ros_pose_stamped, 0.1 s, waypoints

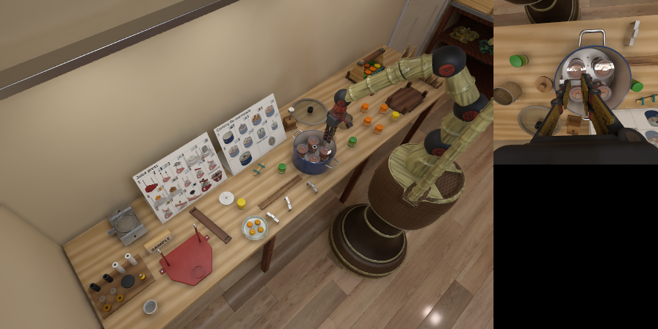R 464 182 196, 0 -1 -100, 8 100 -1, 23. Base. Camera 12 1230 1435, 41 -40 -82, -69 -72 0
pose: {position: {x: 0.4644, y: 0.1824, z: 0.1956}, orientation: {x: 0.041, y: 0.999, z: -0.003, w: 0.002}}
gripper: {position: 0.0227}
base: {forward: 0.0000, left: 0.0000, turn_left: 0.000}

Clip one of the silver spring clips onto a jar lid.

pose: {position: {x: 0.4645, y: 0.1849, z: 0.1575}, orientation: {x: 0.062, y: 0.998, z: 0.002, w: 0.002}}
gripper: {position: 0.0000}
base: {forward: 0.0000, left: 0.0009, turn_left: 0.000}
